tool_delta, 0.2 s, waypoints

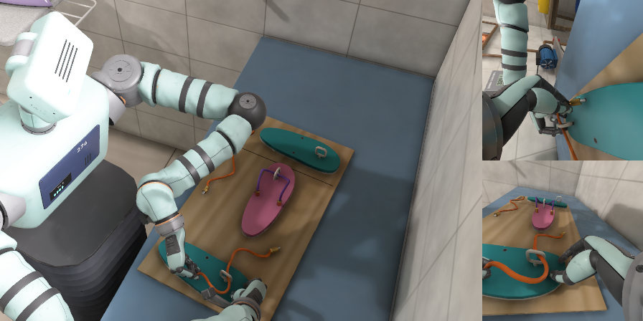R 28 1036 466, -34 84 43, 79 0 62, 10, tips 13 23 104, 13 56 105, 5 37 62. L -73 1013 495, 57 82 -8, 3 7 100, 0, tips 12 -34 106, 13 -47 107, 6 -38 52. Base. Camera 1874, 2 78 63, 100 -3 0

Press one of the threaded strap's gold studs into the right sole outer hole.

R498500504500500500504t496497501i500500500m500500500 L503500502t504468485i507533482m500500500
